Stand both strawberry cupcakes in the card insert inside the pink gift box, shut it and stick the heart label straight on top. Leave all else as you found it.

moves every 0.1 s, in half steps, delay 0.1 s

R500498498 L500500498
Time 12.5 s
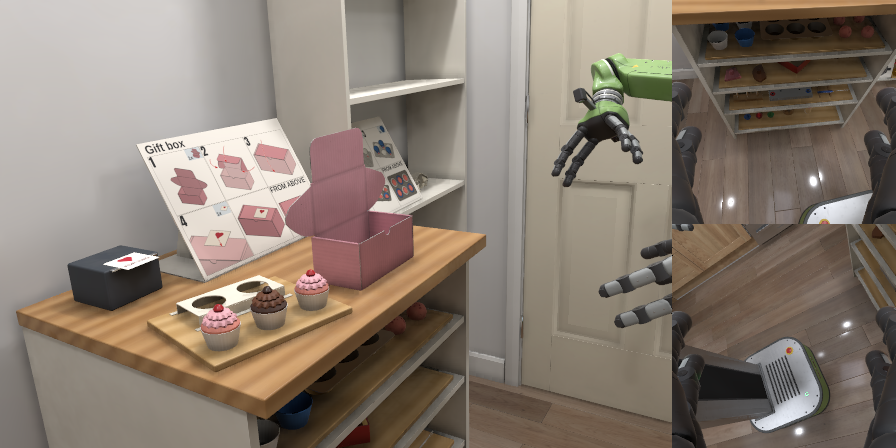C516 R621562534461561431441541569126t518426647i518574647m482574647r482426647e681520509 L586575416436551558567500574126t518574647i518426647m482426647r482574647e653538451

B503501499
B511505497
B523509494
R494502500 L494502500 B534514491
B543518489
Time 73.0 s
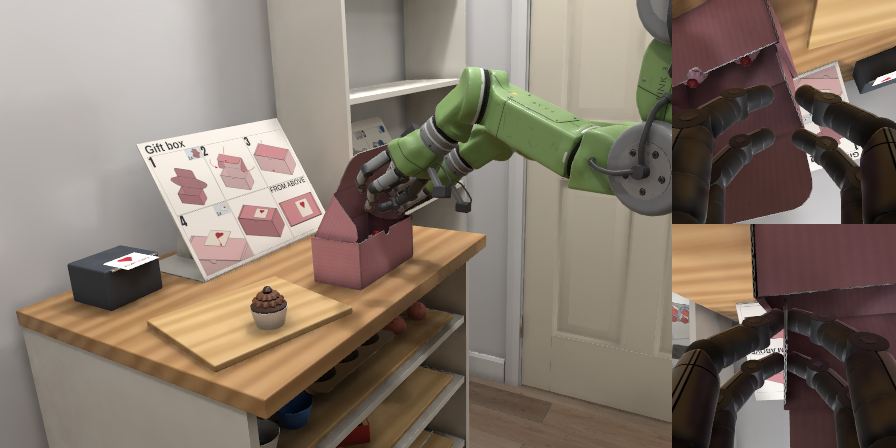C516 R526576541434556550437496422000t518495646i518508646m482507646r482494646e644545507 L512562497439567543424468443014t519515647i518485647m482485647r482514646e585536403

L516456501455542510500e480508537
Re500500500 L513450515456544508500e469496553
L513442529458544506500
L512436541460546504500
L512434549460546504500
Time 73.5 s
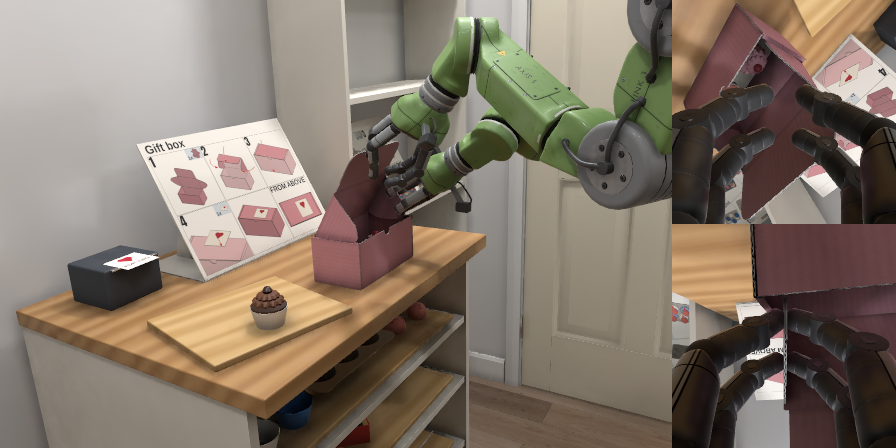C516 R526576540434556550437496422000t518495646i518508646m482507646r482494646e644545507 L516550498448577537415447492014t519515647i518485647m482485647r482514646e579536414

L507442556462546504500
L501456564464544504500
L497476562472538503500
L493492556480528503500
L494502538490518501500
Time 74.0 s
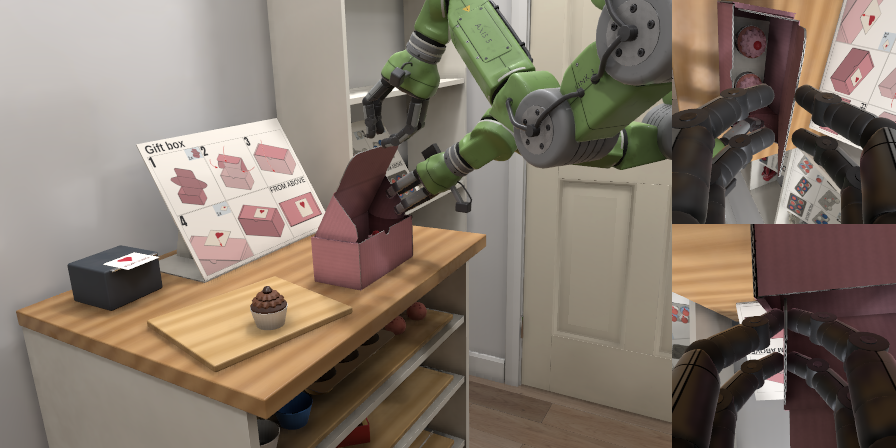C516 R526576541434556550437496422000t518495646i518508646m482507646r482494646e644545507 L518538513458586528424450541014t519515647i518485647m482485647r482514646e569529437

L497502518
hold
hold
hold
hold
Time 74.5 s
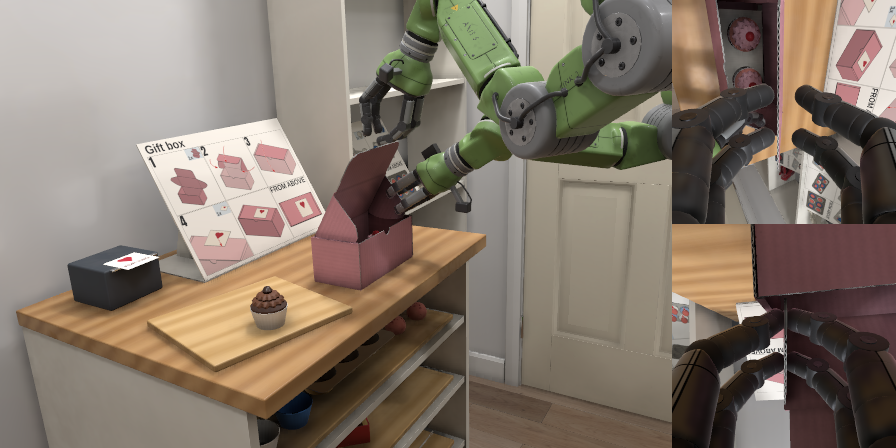C516 R526576541434556550437496422000t518495647i518508646m482507646r482494646e644545507 L517538518460587528428451549014t519515647i518485647m482485647r482514646e567527442

L500510498500500502500t500497500i500503500m500503500r500498500
L498518498502500504500t500495500i500505500m500505500r500496500
L498520500i500505500
L498516500t500495500i500505500m500505500r500496500
L502516498t500495500i500505500m500505500r500496500
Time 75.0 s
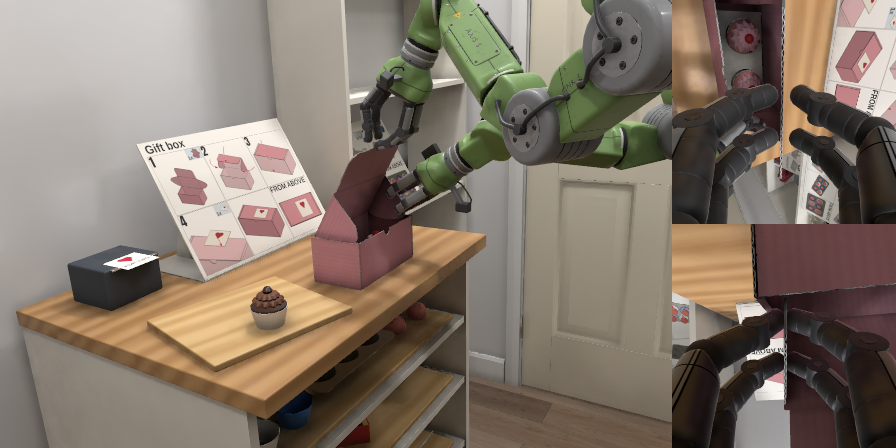C516 R526576541434556550437496422000t518495647i518508646m482507646r482494646e644545507 L517541518458586528429450549006t519511647i518488647m482489647r482512646e567530441

L508518494t500495500i500505500m500505500r500496500
L517522489t500496500i500505500m500505500r500496500
L521524485t500501500r500496500
L523530485t500498499i500504498m500504498r500497499
L519532487t500495497i500508495m500508495r500493496
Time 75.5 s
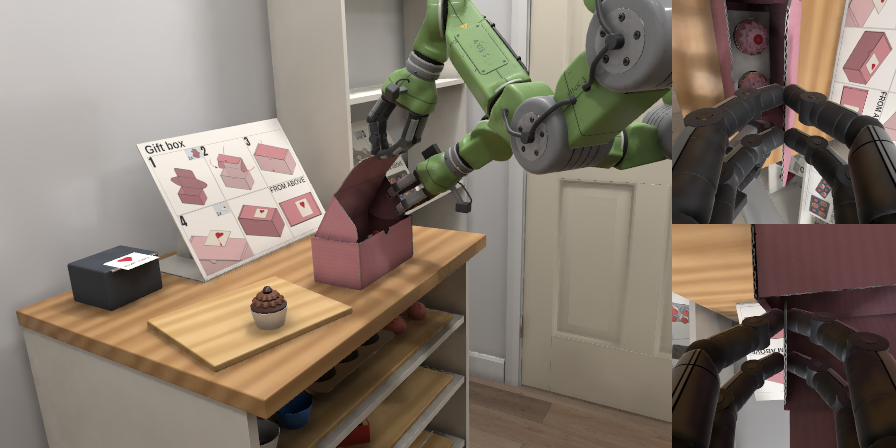C516 R526577541434556550437496422000t518495647i518508646m482507646r482494646e644545507 L519546516458586528429449549000t519506647i518494647m482494647r482507647e569532437

L512522491t500494497i500507496
Lm500506497r500494497
Li500506498m500506498
hold
hold
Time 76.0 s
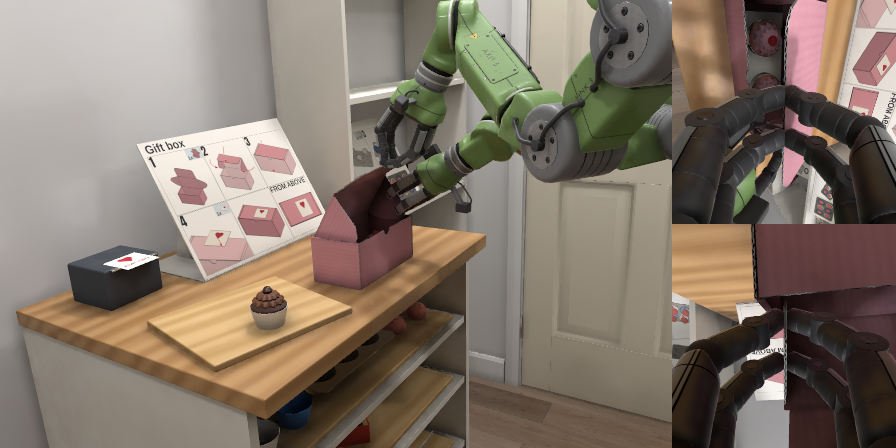C516 R526577541434556550437496422000t518495647i518508646m482507646r482494646e644545507 L522550514458586528429449549000t519505645i518496645m482496646r482506646e571533433

Rt500507497i500490496m500490495r500507497 L500502500m500507497
R502496498t500502499i500497499m500497499r500503499 L500502502t500495498
R515486489t500499500i500501500m500501500r500499500
R531476484500498498500t500499500i500501500m500501500r500499500 L500502502
R546472498501496488500t500498500i500502500m500502500r500499500
R557476527499496474500t500498500i500502500m500503500r500498500
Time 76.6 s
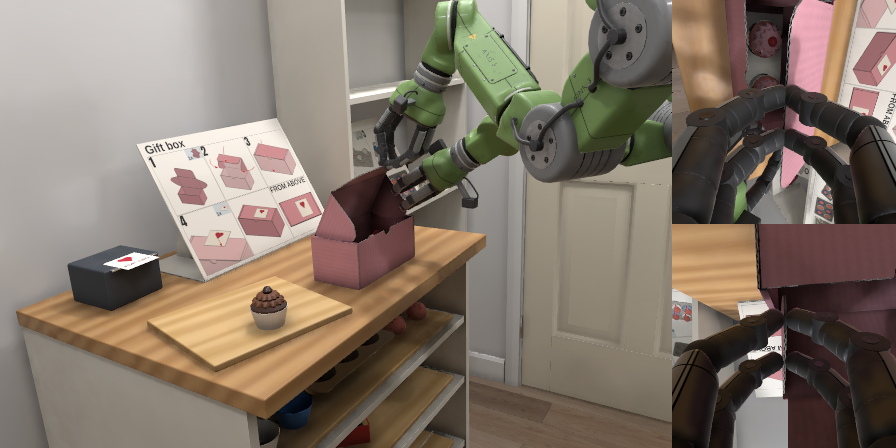C516 R530574539434557550438496422000t518493647i518510647m482508646r482492647e647544508 L521551515458586528429450549000t519505646i518496646m482496646r482506645e571533433

R557486565494494458500t500493500i500506500m500506500r500494500
R541496590489494445500t500488500i500511500m500511500r500489500
R495500600479494445500t500484500i500516500m500516500r500484500
R449498596467496448500i500512500m500512500
R418496584462500458500i500506500r500492500
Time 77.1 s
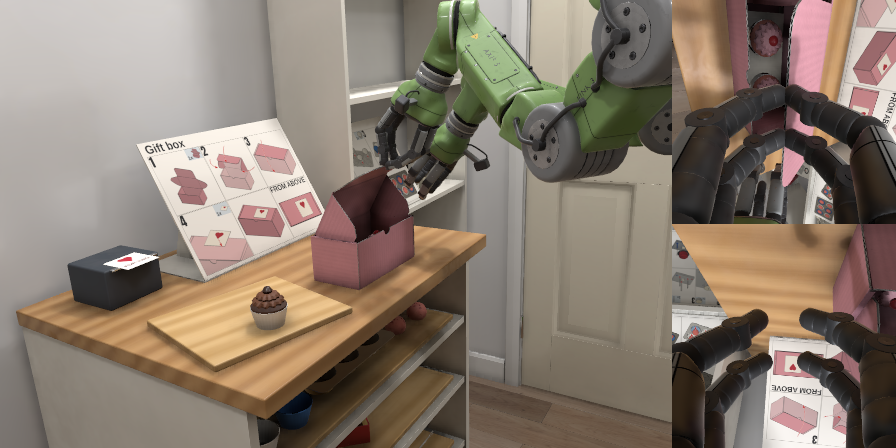C516 R538572557460583538444511418027t518479647i518522647m482521646r482480647e637540505 L522550515458586528429449549000t519506646i518495646m482496646r482506646e571533434

R406494569462502464500
R404498545463502470500
R403502517465500476500e358422577 Le500502500
R405508485467496480500
R411512445475494489500
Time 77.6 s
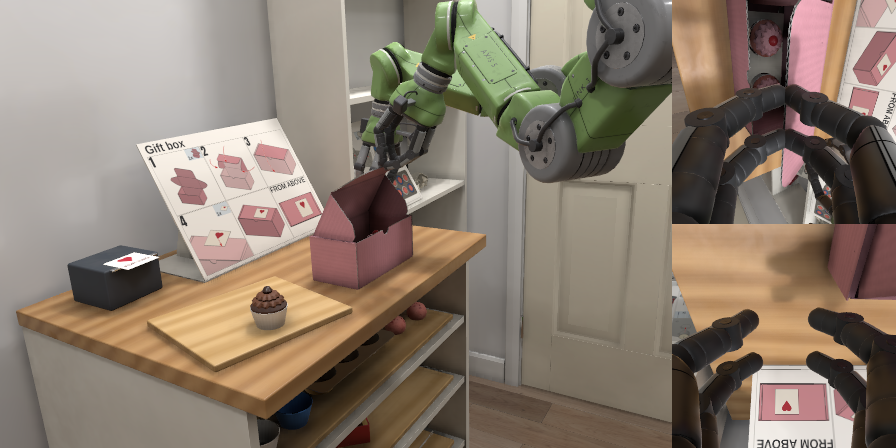C516 R514573569486599507446498416035t518475647i518525647m482525646r482475647e594526527 L521551515458586528429449549000t519506646i518495646m482497645r482505645e571534433

R420518412480492499500
R427522396484490503500
R435522397486490505500
R451520407490492503500
R470516422492496504500
